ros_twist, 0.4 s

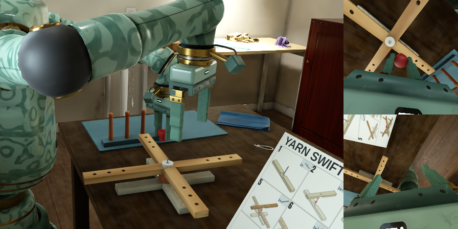R 419 -380 318, 0 -1 -100, -66 -75 1, 110. L 460 -25 148, 0 2 -100, -52 85 1, 32. Base. Camera 194 -1036 585, 26 90 -34, 97 -25 5

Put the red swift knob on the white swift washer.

right_twist: {linear: {x: 0.000, y: -0.001, z: 0.000}, angular: {x: 0.00, y: 0.00, z: 0.00}}
right_gripper: {position: 0.110}
left_twist: {linear: {x: 0.015, y: -0.092, z: -0.067}, angular: {x: 0.01, y: -0.01, z: 0.34}}
left_gripper: {position: 0.023}
cmd_vel: {linear: {x: 0.000, y: 0.000}, angular: {z: 0.000}}
